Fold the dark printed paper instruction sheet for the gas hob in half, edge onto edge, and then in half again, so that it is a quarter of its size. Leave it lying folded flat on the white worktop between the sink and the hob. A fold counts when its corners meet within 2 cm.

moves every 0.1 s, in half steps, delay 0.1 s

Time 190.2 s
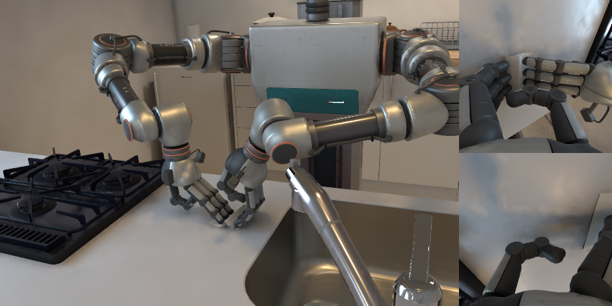C520 R467624492504600498590495456062t500523596i523603628m500604628r477604628e419538556 L490612480451584524425446537007t500475600i523449646m500450647r477449646e601558462

R501504499 L504472493509500520500t500500499m500501500
L497466494510500521500i500501500r500501500
L487478502507500513500
L480496506
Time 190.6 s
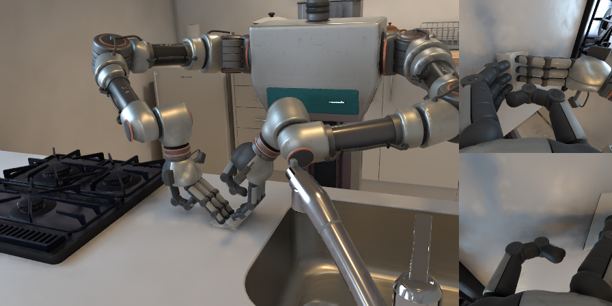C520 R467625491504600498590495456063t500523596i523604627m500604627r477604627e419538556 L491606479441575529433434533006t500474600i523451647m500451647r477451647e608562462

L483508506
L492514503
L499514499
L503512497t500500501
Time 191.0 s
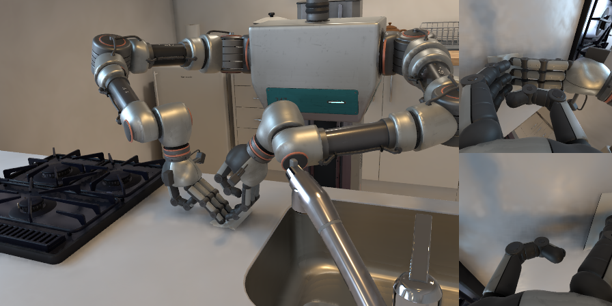C520 R467625491504600498590495456063t500523596i523604627m500604627r477604627e419538556 L488608480440575530433433533006t500474599i523451647m500451647r477451647e606564462

L506512497
L506512497t500500502
hold
Lt500500499
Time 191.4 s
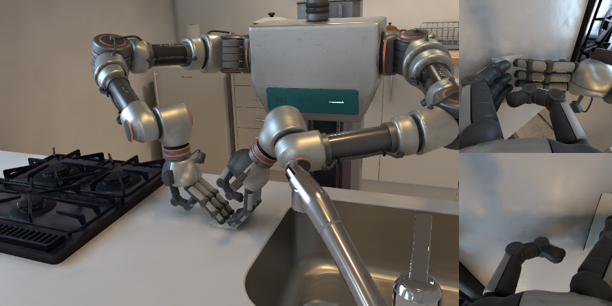C520 R467625491504600498590495456063t500523596i523604627m500604627r477604627e419538556 L489610480440575530433433533006t500475601i523451647m500451647r477451646e606565462

hold
hold
R499500499 L501492499
R497496500 L504480499
R499486501 L507460499
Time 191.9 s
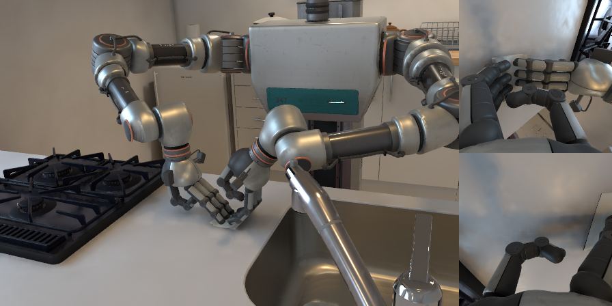C520 R467624491504600498590496456063t500523596i523604627m500604627r477604627e419538556 L489609480440575530433433533006t500475599i523451647m500451647r477451646e607565462

R497470503 L511442500t500500501
R493446510 L520432500
R486426517e490460530 L530428498t500500502
R476416524e486456543 L544428495t500499502
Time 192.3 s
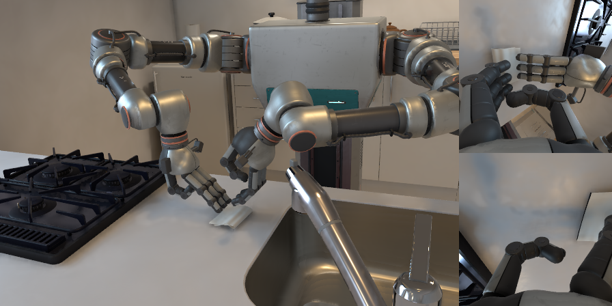C520 R465615493504600498590496456062t500523596i523604628m500604628r477604628e418535558 L493596479440575529433433533005t500474600i523451647m500451647r477451646e609559461

R472416531 L554436494t500499501e549464495
R466428537 L554452494t500500499e549472498
R466442537 L547464495t500501498e547484501
R472462529 L532478495501500501500t500501498e535488501
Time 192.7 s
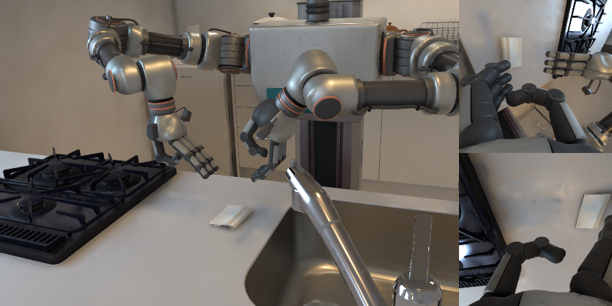C520 R459598500503600498590496456062t500523596i523604628m500604628r477604628e414527570 L504583478440575529433433533005t500474601i523451647m500451647r477451646e620551460

R482482519 L521490496e520496500
R490492507 L511494497
hold
L500502500t500500501
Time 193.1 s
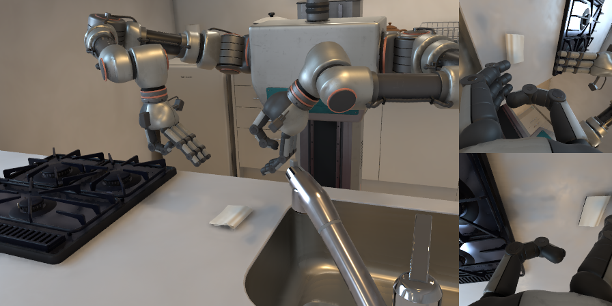C520 R455594504504600498590496456062t500523596i523604628m500604628r477604628e412525576 L508580478440574529433433533006t500475599i523451647m500451647r477451646e625550460

hold
Lt500499502
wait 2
Lt500500499
Lt500501498
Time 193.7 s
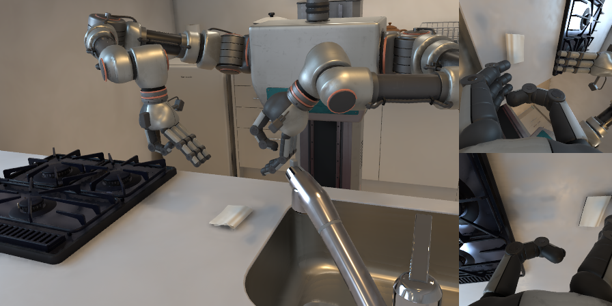C520 R455594504503600499590496456062t500523596i523604628m500604628r477604628e412525576 L508580478440574530433433533005t500474601i523451647m500451647r477451646e625550460

hold
hold
hold
hold
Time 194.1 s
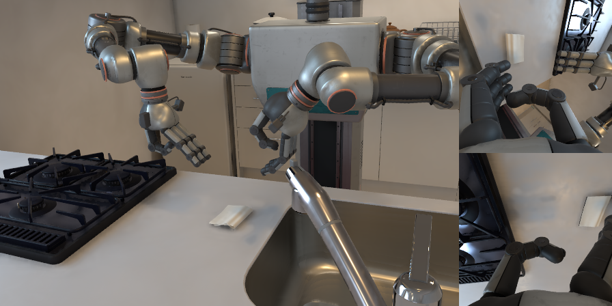C520 R455594504503600499590496456062t500523596i523604628m500604628r477604628e412525576 L508580478440574530433433533006t500475599i523451647m500451647r477451646e625550460

Lt500500501
hold
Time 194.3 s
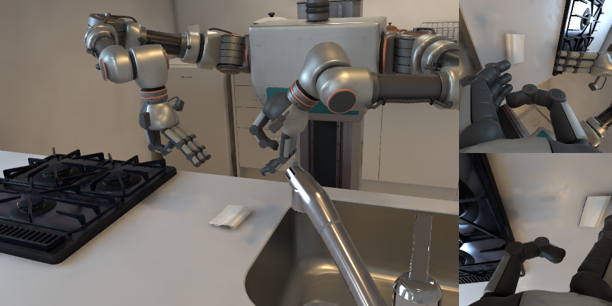C520 R455594504503600499590496456062t500523596i523604628m500604628r477604628e412525576 L508580478440574530433433533006t500475599i523451647m500451647r477451646e625550460

Lt500499502
hold
hold
Lt500500499
Lt500501498
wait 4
Lt500500501
Lt500499501
Lt500499502
hold
hold
Lt500500499
Lt500501498
done
